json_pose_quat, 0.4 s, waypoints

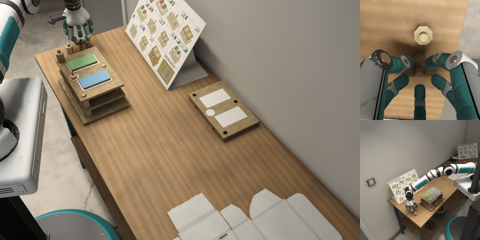R 216 705 62, 0 0 -100, 48 88 0, 37, tips 0 -27 146, 25 -8 146, 15 21 146, -16 21 146, -24 -8 146. Base. Camera 404 -531 984, 13 62 -77, 99 -16 4
{"arm": {"position": [0.216, 0.705, 0.062], "rotation": [0.000, -0.248, -0.969, 0.001], "gripper": 0.037, "thumb": [0.000, -0.027, 0.146], "index": [0.025, -0.008, 0.146], "middle": [0.015, 0.021, 0.146], "ring": [-0.016, 0.021, 0.146], "little": [-0.024, -0.008, 0.146]}, "base": [0.000, 0.000, 0.000]}

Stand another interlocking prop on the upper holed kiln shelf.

{"arm": {"position": [0.216, 0.703, 0.032], "rotation": [0.000, -0.249, -0.969, 0.000], "gripper": 0.032, "thumb": [0.000, -0.023, 0.147], "index": [0.023, -0.007, 0.147], "middle": [0.013, 0.019, 0.147], "ring": [-0.014, 0.019, 0.146], "little": [-0.021, -0.007, 0.147]}}
